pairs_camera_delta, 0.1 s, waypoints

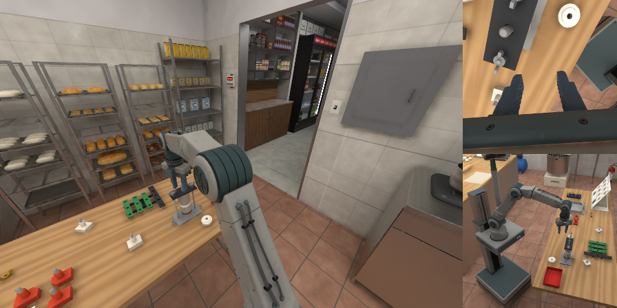R -226 145 679, 0 89 45, 92 18 -35, 42. Base. Camera 696, 0 -89 -46

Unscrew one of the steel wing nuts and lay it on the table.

position x=-45 y=-5 z=+15 rotation rx=+0.2 ry=+0.3 rz=+0.5 | base forward=+0 left=+0 turn_left=+0.0
